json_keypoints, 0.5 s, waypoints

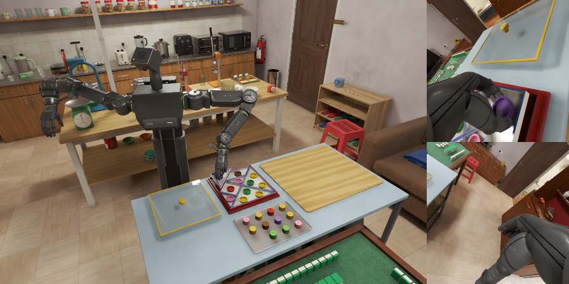R 359 -440 400, 0 0 -100, 100 0 0, 81, tips 13 -10 103, 18 89 104, 3 90 105, -11 90 102, -24 88 86. L 356 310 55, 0 0 -100, -96 28 0, 33, tips 13 -16 104, 20 -62 105, 5 -63 105, -8 -34 48, -17 -32 46. Base. Camera 1492 234 934, -86 4 -50, 7 100 -4
{"right": {"points": [359.8, -440.0, 519.6, 309.2, -440.0, 399.7, 409.8, -439.8, 399.4], "thumb": [12.5, -10.4, 103.3], "index": [17.8, 89.0, 104.3], "middle": [3.3, 89.6, 105.3], "ring": [-10.6, 89.9, 102.2], "little": [-23.7, 87.8, 85.8]}, "left": {"points": [356.4, 310.1, 174.7, 330.7, 317.9, 54.7, 382.0, 303.0, 54.7], "thumb": [13.2, -16.1, 104.4], "index": [20.3, -61.6, 105.1], "middle": [5.3, -62.8, 105.2], "ring": [-7.8, -33.7, 48.3], "little": [-17.2, -32.2, 45.6]}, "base": [0.0, 0.0, 0.000]}

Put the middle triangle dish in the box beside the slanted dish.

{"right": {"points": [359.7, -440.0, 519.7, 309.0, -439.9, 399.8, 409.6, -439.7, 399.5]}, "left": {"points": [355.9, 302.5, 171.9, 337.6, 310.2, 52.0, 374.6, 298.2, 51.9], "thumb": [15.1, -41.6, 97.2], "index": [18.8, -49.0, 102.3], "middle": [5.0, -50.0, 101.2], "ring": [-8.0, -33.8, 48.7], "little": [-17.4, -32.9, 45.4]}, "base": [0.4, -0.4, 0.000]}
